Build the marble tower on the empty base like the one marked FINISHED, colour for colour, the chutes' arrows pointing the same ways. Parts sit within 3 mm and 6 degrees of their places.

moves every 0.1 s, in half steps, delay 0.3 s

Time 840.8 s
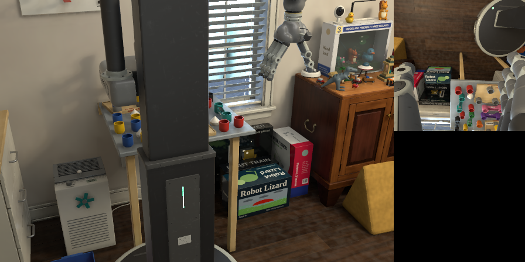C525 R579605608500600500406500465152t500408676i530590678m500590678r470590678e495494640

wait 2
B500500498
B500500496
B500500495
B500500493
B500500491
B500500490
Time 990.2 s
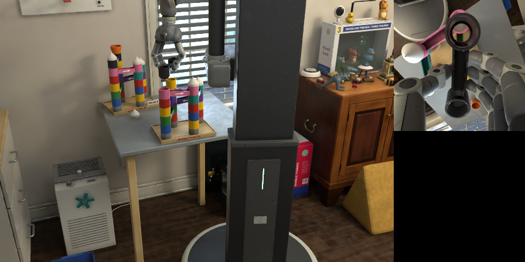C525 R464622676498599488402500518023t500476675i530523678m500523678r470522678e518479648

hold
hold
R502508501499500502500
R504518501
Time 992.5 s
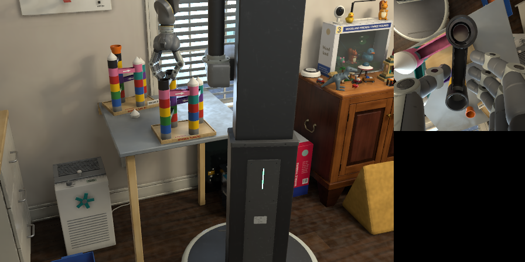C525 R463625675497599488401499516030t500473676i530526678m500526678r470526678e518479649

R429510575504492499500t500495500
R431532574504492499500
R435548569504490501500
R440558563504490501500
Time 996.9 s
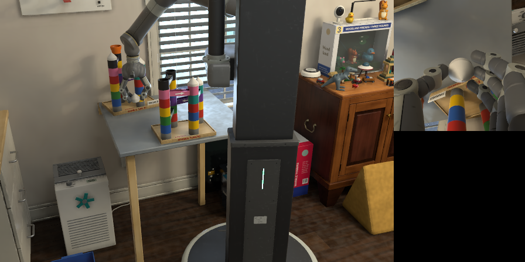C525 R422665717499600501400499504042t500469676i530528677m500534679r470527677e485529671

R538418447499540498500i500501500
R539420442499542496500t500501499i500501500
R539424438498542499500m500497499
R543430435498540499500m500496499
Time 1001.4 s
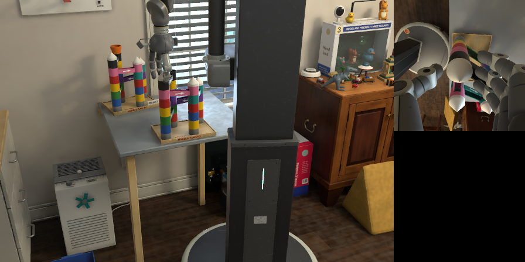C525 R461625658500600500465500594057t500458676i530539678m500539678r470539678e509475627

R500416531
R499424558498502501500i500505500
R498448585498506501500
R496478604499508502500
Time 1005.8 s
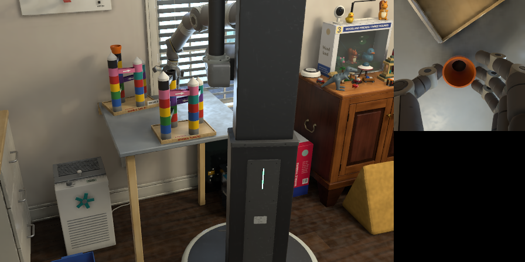C525 R457689770487599501508500600053t500461676i530535678m500537678r470535678e504572690

R500474500i500495500m500487498r500496500
R499446498t500506499i500499500m500489498r500499500
R501418489t500503500i500501500r500501500
R503406479498500501500t500502501i500502501m500491499r500502501
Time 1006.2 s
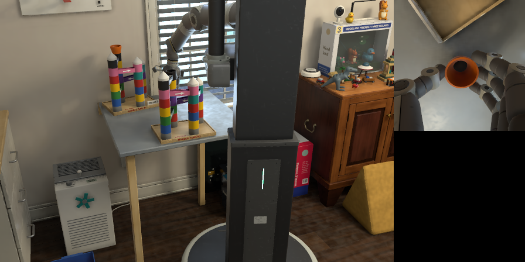C525 R457687770486599501508500600051t500466674i530528677m500540678r470529677e503570691

R505402465t500501500i500503501m500492499r500503501
R506408453t500501500m500493499r500503501
R508412444t500501500i500502500m500494499
R508416438t500501500i500502500r500502500
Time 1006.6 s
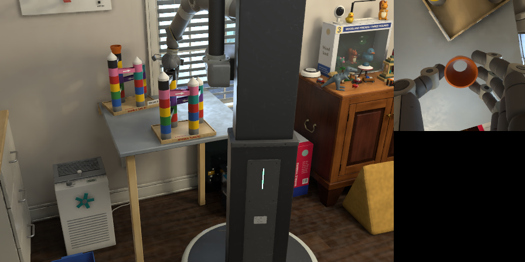C525 R458668765486599502508500600052t500463676i530529677m500539678r470530678e502545689

R507420434e497398451
R508424430m500494499
R509428425t500503499m500493499
R511428423t500504499i500499500r500499500
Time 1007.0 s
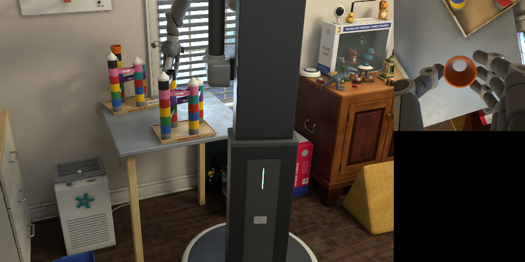C525 R459649752485599502508499600053t500462676i530532678m500538678r470533678e502520680

R510432421t500505499
R510436419
R509438417i500499500r500499500
R511440416
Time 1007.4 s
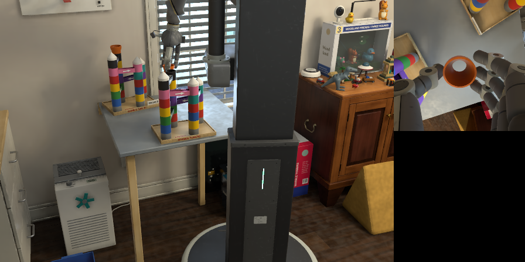C525 R462634735485599502508499600052t500462676i530531678m500537678r470532678e505500667

R510444413m500494499
R511448410t500504499
R511452410m500495499
R511458410i500501500r500501500
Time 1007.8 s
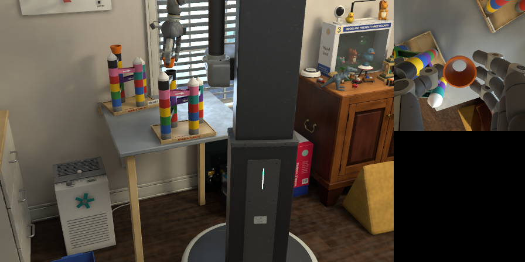C525 R464621717485599502508499600052t500462676i530531678m500537678r470532678e510485653

R509470417t500503499
R508484428
R505504449m500493499
R503516472t500505500i500499500r500499500
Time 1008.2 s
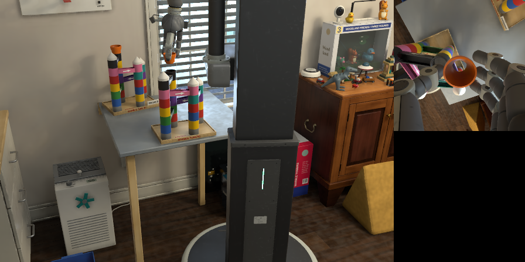C525 R466612697486599502508499600052t500462676i530531678m500538678r470532678e517475638

R501514489t500506499m500492499
hold
Rm500493499
Rt500504499m500494499
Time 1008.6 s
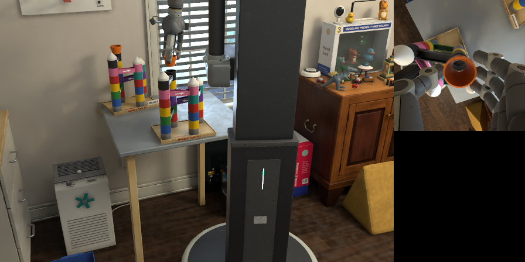C525 R467613690486599501508500600052t500462676i530531678m500537678r470532678e518473635

R500502500t500503500
R500510500i500501500r500501500
R500518500502502499500t500502500
R500520500m500495499
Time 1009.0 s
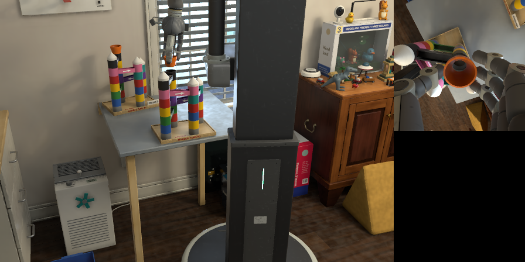C525 R467614690486599501508500600052t500462676i530530678m500538679r470532678e518473635

R499520498502500499500
R500518500m500494499
R500514500t500503499
R500510500
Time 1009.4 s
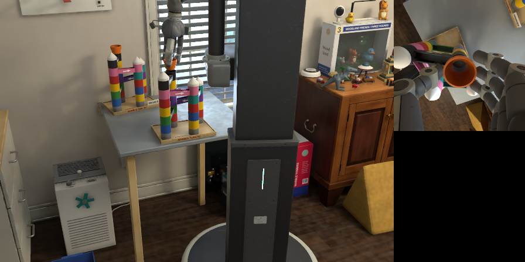C525 R467618690487599502508499600052t500462676i530531678m500537678r470532678e516475637

R501508498
Rt500504499
Rt500505499i500499500m500493499r500499500
hold
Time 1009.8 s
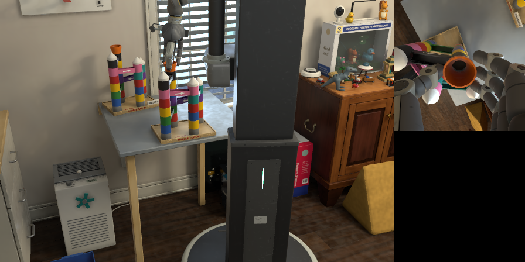C525 R467620690487599502508499600052t500462676i530531678m500537678r470532678e515476638

hold
Rt500502500m500496500
R500500500t500499500i500501500m500499500r500501500
Rt500498500i500502500m500501500r500502500
Rt500497500i500504500m500503500r500504500
Rt500496500i500505500m500504500r500505500
Rt500492500i500511500m500508500r500511500
Rt500494500i500510500m500505499
Ri500508500
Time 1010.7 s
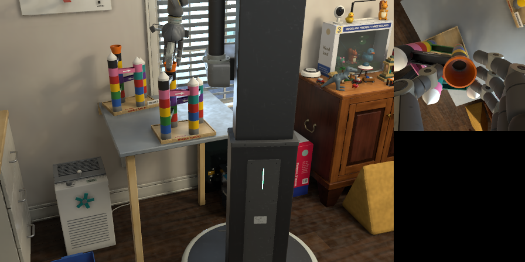C525 R467620689487599502508499600056t500460676i530533678m500539679r470534678e515476638

hold
hold
R500498500
hold
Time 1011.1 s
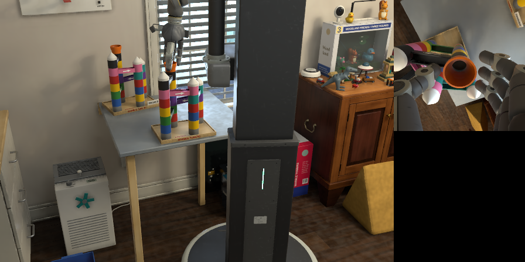C525 R467620690487599502508499600067t500454676i530543678m500545678r470544678e515476638

R500484500
R500458500
R499432496t500491500i500509500m500508500r500509500
R493418487t500483500i500517500m500516500r500517500
R480416472500496500500t500480500i500520500m500520500r500520500
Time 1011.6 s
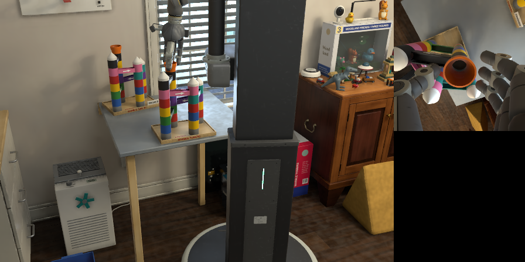C525 R467618690487599502508499600068t500454676i530544678m500545678r470544678e517474636

R463424454500490500500m500514500
R453436440499488498500
R447448433499486498500t500496500i500503500
R449460433498486501500
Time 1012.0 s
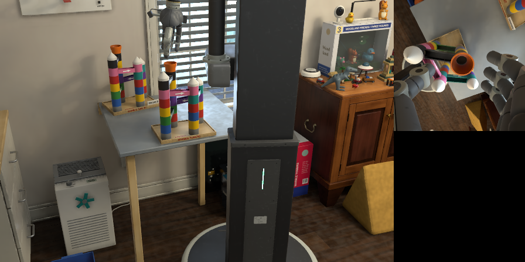C525 R464600685486599503506498600099t500438676i530561678m500561678r470561678e525468626

R453472438498486501500
R462484450500488500500
R472498464500492500500
R484502479
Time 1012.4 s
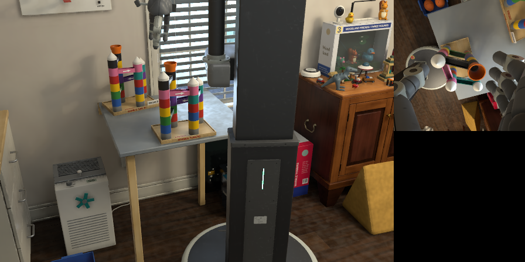C525 R453590671486599501496498600108t500433676i530565678m500565678r470565678e528467620

R494502491
R499500498498500501500
hold
hold
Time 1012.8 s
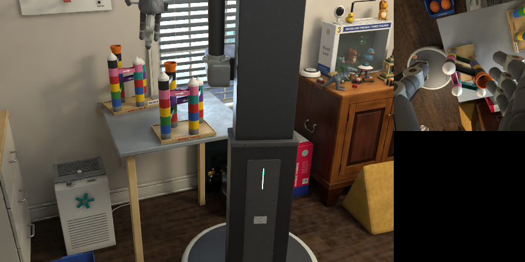C525 R447589664486599501491498600109t500433676i530565678m500565678r470565678e527467619

hold
hold
hold
hold
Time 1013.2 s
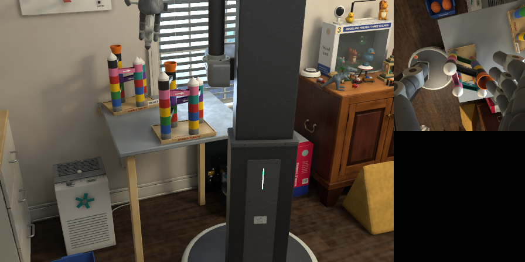C525 R447589664486599500491499600109t500433676i530565678m500565678r470565678e527467619

hold
hold
hold
hold
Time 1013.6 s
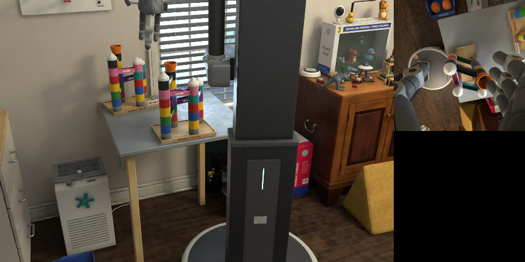C525 R447589664486599500491499600109t500433676i530565678m500565678r470565678e527467619

hold
hold
hold
hold
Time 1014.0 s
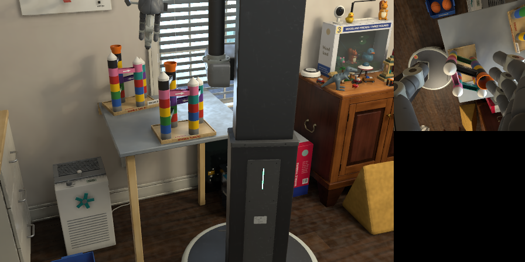C525 R447589664486599500491499600109t500433676i530565678m500565678r470565678e527467619

done
